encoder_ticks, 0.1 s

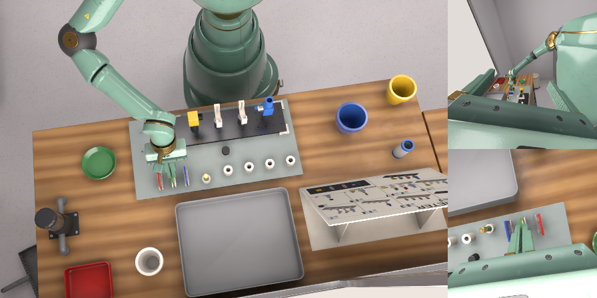R joints 17 65 -35 95 63 -68 -111, 444 -483 91, 36 -16 -92, -40 -92 0, 3. L joints 51 41 -25 109 -69 86 -97, 381 103 523, -26 -96 -7, -87 26 -42, 110. Torso joints 413. Base. Camera 794 -536 1367, -25 17 -96, 54 84 1
2244,2785,1655,3128,2765,1274,787,3,2632,2518,1761,3292,1262,3022,940,110,413,0,0,2048

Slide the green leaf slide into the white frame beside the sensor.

2261,2839,1667,3205,2829,1209,834,0,2632,2518,1761,3292,1262,3022,940,110,413,0,0,2048
